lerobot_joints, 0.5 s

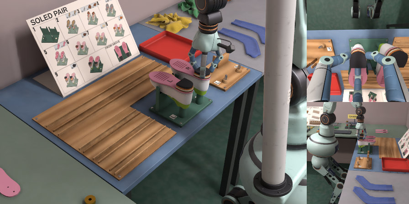R joints 15 2 134 4 35 -78, 293 -82 146, 0 0 -100, 51 86 0, 40, tips 0 -27 147, 24 15 146, -25 15 147. Torso joints 223. Base. Camera -300 861 849, 52 -60 -61, -75 -66 1
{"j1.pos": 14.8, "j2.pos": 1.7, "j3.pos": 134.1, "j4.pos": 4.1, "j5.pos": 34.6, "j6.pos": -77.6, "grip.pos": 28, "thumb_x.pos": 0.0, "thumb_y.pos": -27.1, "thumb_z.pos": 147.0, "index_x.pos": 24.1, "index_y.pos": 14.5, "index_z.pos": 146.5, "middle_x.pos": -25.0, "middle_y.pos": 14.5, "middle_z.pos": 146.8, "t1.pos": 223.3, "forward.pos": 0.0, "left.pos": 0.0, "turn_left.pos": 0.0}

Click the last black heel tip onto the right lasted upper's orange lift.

{"j1.pos": 14.8, "j2.pos": 1.7, "j3.pos": 134.2, "j4.pos": 4.1, "j5.pos": 34.5, "j6.pos": -77.6, "grip.pos": 40, "thumb_x.pos": 0.0, "thumb_y.pos": -37.1, "thumb_z.pos": 147.0, "index_x.pos": 31.8, "index_y.pos": 18.7, "index_z.pos": 146.5, "middle_x.pos": -31.2, "middle_y.pos": 18.0, "middle_z.pos": 146.8, "t1.pos": 223.3, "forward.pos": 0.1, "left.pos": 0.0, "turn_left.pos": 0.0}
